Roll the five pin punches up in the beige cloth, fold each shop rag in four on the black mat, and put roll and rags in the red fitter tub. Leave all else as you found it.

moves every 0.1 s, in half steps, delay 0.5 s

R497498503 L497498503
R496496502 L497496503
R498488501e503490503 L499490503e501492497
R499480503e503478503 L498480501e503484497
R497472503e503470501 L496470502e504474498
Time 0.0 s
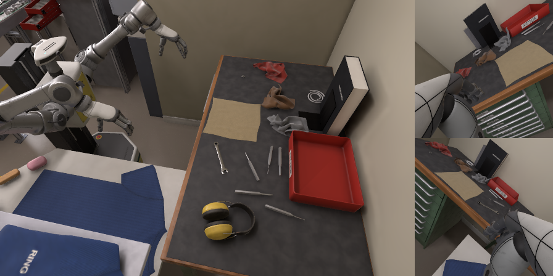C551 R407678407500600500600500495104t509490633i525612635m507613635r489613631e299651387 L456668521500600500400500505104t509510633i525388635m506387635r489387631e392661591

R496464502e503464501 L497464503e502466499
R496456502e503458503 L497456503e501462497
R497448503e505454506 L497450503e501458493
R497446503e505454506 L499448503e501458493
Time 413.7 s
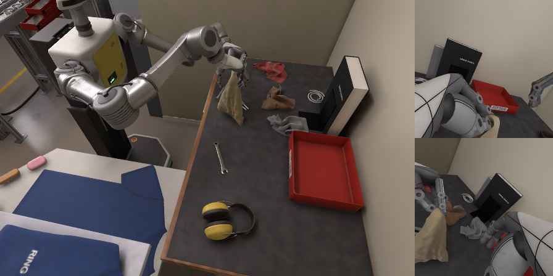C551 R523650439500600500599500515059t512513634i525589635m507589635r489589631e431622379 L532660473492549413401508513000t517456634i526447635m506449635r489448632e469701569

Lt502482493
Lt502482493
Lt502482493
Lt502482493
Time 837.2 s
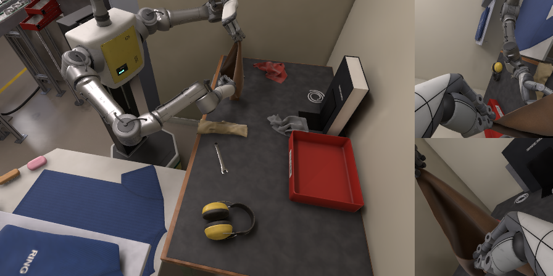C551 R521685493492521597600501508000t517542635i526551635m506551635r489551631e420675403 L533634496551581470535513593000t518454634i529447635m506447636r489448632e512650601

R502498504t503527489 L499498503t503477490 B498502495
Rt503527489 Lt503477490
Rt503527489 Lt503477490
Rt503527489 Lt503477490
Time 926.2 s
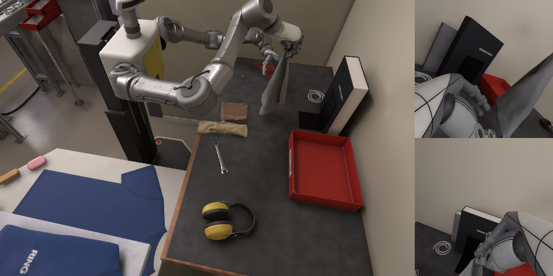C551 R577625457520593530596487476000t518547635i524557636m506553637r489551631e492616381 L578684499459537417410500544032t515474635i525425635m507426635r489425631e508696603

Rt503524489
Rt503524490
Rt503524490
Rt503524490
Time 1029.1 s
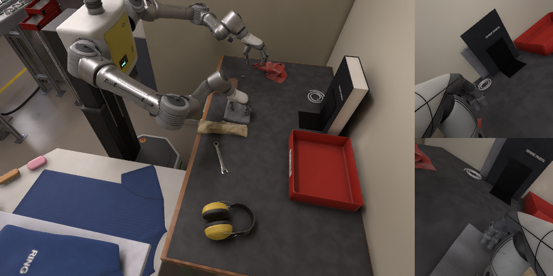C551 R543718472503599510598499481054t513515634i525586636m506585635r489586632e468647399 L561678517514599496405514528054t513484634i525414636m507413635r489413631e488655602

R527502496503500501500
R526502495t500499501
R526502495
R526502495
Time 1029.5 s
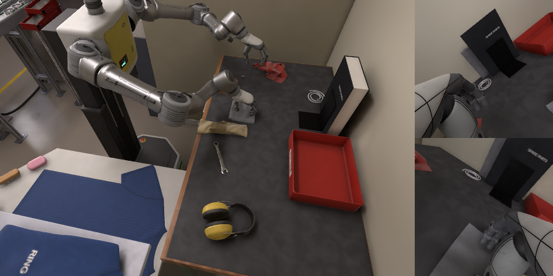C551 R549718471503599510598499481053t513516634i525586636m507586635r489586632e470645402 L561678517514599496405514528054t513484634i525414636m507413635r489413631e488655602

R526502495
R526502495m500503501
R526502495t500500499e512498525
R526502495
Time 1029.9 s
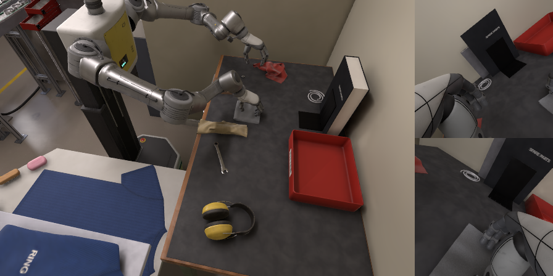C551 R555718471502599511598500481054t513515634i525586635m507586635r489586632e471646405 L561678517514599496405514528054t513484634i525414636m507413635r489413631e488655602

R526502495499500498500
R526502495m500503502
R526502495
R525502493
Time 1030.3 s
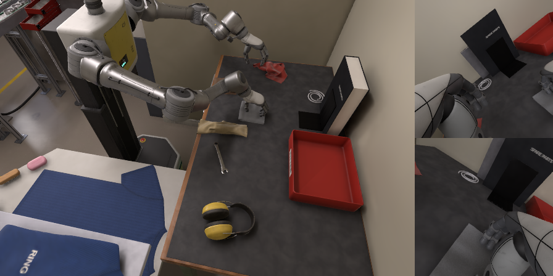C551 R562718470502599511598500481054t513516634i525586635m507586635r489586632e473645408 L561678517514599496405514528054t513484634i525414636m507413635r489413631e488655602

R525502493
R525502493
R525502493
R522502494
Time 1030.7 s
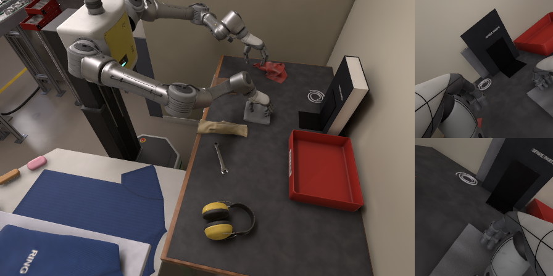C551 R568718469503599510598499481054t513516633i525586635m507586636r489586632e474645413 L561678517514599496405514528054t513484634i525414636m507413635r489413631e488655602

R517502494
R511502495m500503500
R507502497
hold
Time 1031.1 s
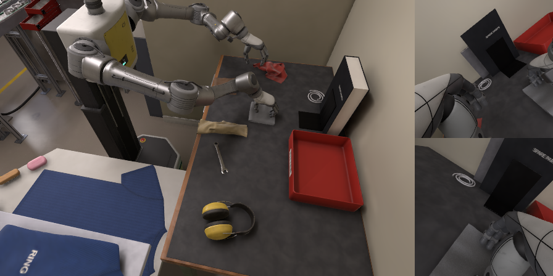C551 R574718468503599510598499481054t513516633i525586635m507586636r489586632e476646417 L561678517514599496405514528054t513484634i525414636m507413635r489413631e488655602

R498502496
hold
hold
R497492497m499502501 L499498503500498500500
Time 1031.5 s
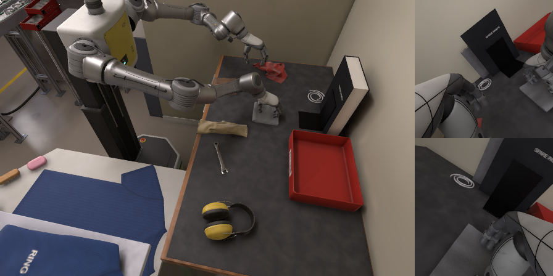C551 R578718468503599510598499481055t513516633i525586636m507586635r489586632e476646421 L561678517514599496405514528054t513484634i525414636m507413635r489413631e488655602

R497484497 L501498506500494500500
R495472498e504480500 L502498510500490500500
R490462498m500498500 L504498514500488500500
R488456497499500498500m501498499 L504498518500486500500
R482456495497500499500 L506498522500484500500
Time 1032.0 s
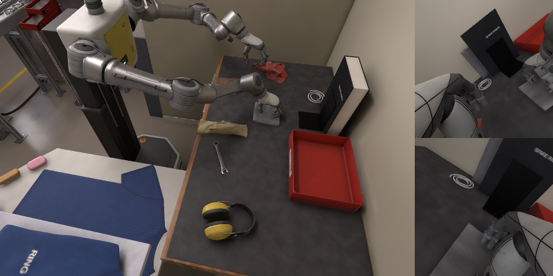C551 R578717468503599510598499481055t513516633i525586636m506588636r489586632e476646421 L561678517514599496405514527054t513484634i525414636m507413635r489413631e488655602

R475458489495498498500 L508500523500480500500
R469458485494496496500 L508502523501480502500e504498494
R462460480493496494500 L507504521503480501500e506496493
R457464473490496493500 L506504522502480499500
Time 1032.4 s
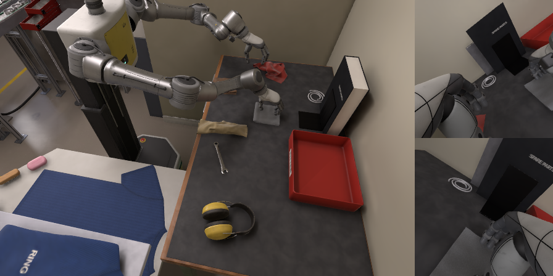C551 R577710468504599510598498481055t513516633i525586636m506587636r489586632e477641417 L563678521514599497403514519054t513484634i525414636m507413635r489413631e488655602

R452468471489494494500e484474455 L506504522501478502500
R450468472489494494500e482474456 L508504523501478502500
R450468472489494494500e481478458 L508506523501480502500
R448468473486494493500e480474461 L507506525501480502500
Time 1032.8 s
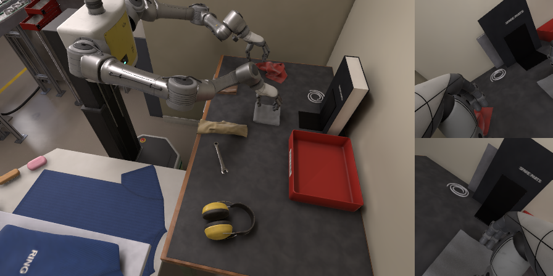C551 R571702465507600506598494483055t513516633i525586636m507586635r489586632e474635408 L565679526513599499401513504054t513484634i525414636m507413635r489413631e488655602

R449470475486496493500 L507504525501478502500
R451472479487498495500 L510506526499478503500
R452470482488498497500 L512506525499478503500
R452470487488498497500 L510506526501478502500
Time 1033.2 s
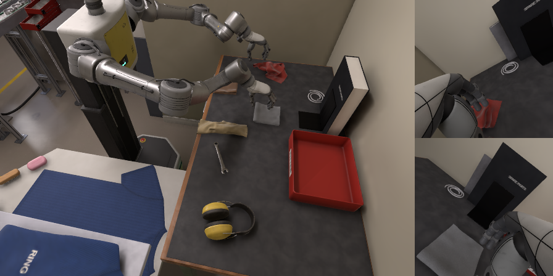C551 R561695458513599497598487488055t513516633i525586636m507586635r489586632e470630397 L567680531512599501401512488054t513484634i525414636m507413635r489413631e488655601

R452472487488498497500 L511504528501478502500
R451472485488498497500 L511506530499478503500
R450472488488500497500e491476489 L513506529499478503500
R451474489488500499500e492476493 L513506529499478503500
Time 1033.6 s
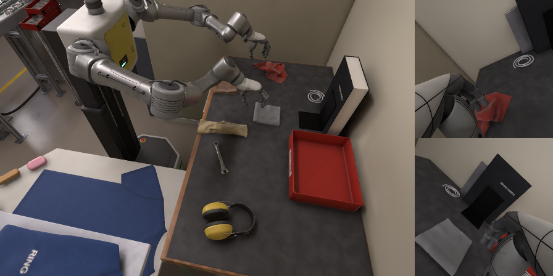C551 R551688454518598488598481492055t513516633i525586636m507586635r489586632e466624390 L570682537509600502404509472054t513484634i525414636m507413635r489413631e489656600

R455478492489500501500e493478494 L510504526499482503500
R464482492491500500500 L508504523501486502500e507496490
R472486495493500499500 L507502516500488500500
R479488497 L505498511500492500500
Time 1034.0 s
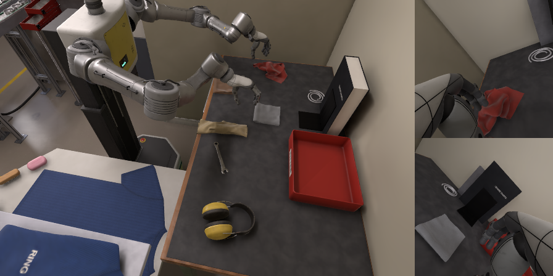C551 R541682450522595480597476494055t513516633i525586636m507586635r489586632e462620385 L573684544507600503410507457054t513484634i525414636m507413635r489413631e489657598

R486496498 L500500504500496500500
R495498498498500501500 L498498501
hold
hold
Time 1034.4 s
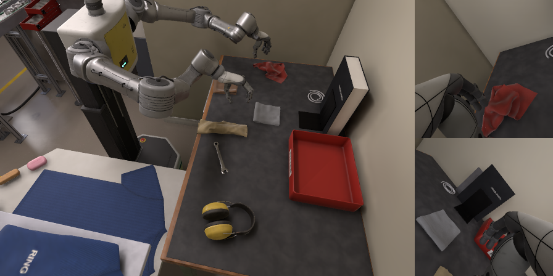C551 R534678449523594474597475496055t513516633i525586636m507586635r489586632e460616383 L575685549505600503416505446054t513484634i525414636m507413635r489413631e490656597

hold
hold
L503500501t500498500i500502500m500502500r500502500
L509504505501502497500t500499500i500501500m500501500r500504500
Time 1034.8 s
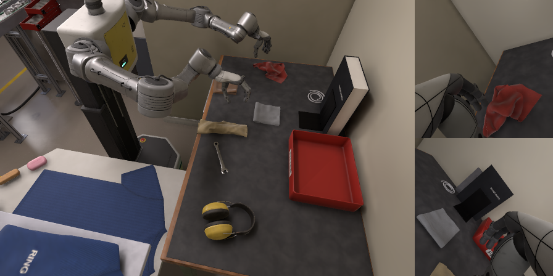C551 R532678448523593473597475497055t513516633i525586636m507586635r489586632e460615383 L576685549505600503417505445054t513484634i525414636m507413635r489413631e490656596

L515508509501504497500t500493500i500504500m500502500r500503500
L519512513500504496500t500499500i500502500r500501500
L526516514499504494500t500498500i500502500r500501500
L529522515499506494500m500502500
L527526516501506493500
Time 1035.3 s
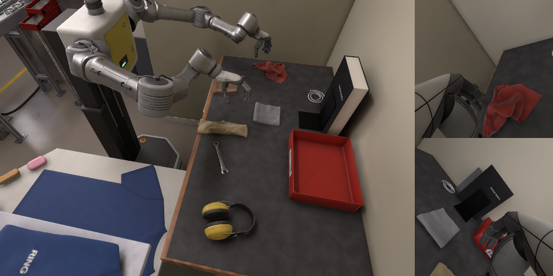C551 R532678448523593473597475497055t513516633i525586636m507586635r489586632e460615383 L577686550505600503417506445052t513484634i525415636m507415635r489415631e490657596

L525528515500506491500
L523528512500506491500
L520530511499506494500
L518530510499506494500
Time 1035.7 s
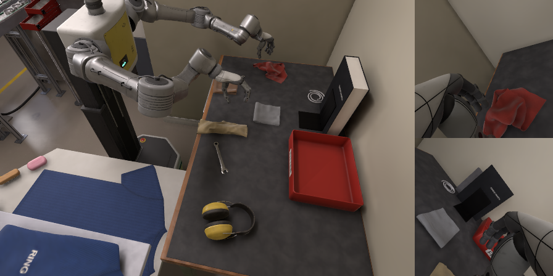C551 R532678449523593473597475497055t513516633i525586636m507586635r489586632e460615383 L583690553508600503415508448048t513481634i525417636m506416635r489417631e490657597

L515530509499506494500
L512532508502504495500
L510534507502504495500e498510492
L506536504500504496500
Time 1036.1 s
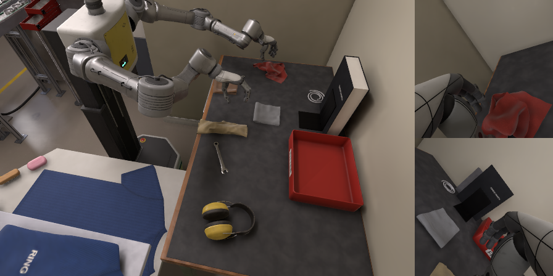C551 R532678449523593473597475497055t513516633i525586636m507586635r489586632e460615383 L589697556513599502413512452047t513481634i525417636m506417635r489417631e488660597

R497498499 L506536504
L503534501499502498500
L502528499501504497500
L500520500
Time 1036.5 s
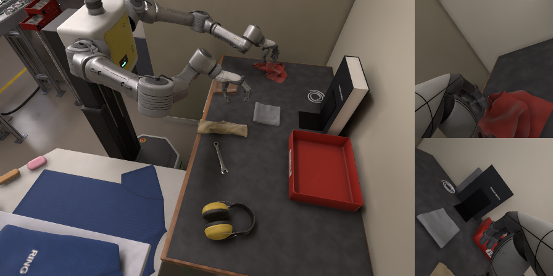C551 R532678449523593473597475497055t513516633i525586636m507586635r489586632e460615383 L593704558516599503412516456047t513481634i525417636m506417635r489417631e487663596

L498512501
L497506499
L497500499
hold
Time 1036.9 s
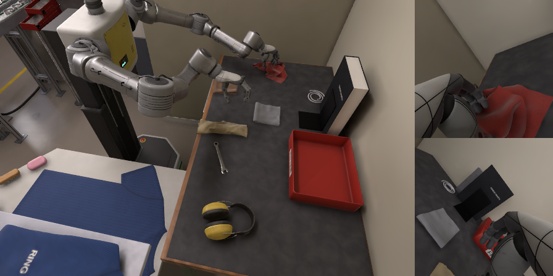C551 R532678449523593473597475497055t513516633i525586636m507586635r489586632e460615383 L594712558518598502411517458047t513481634i525417636m506417635r489417631e486666595

hold
hold
hold
L496490500500502500500
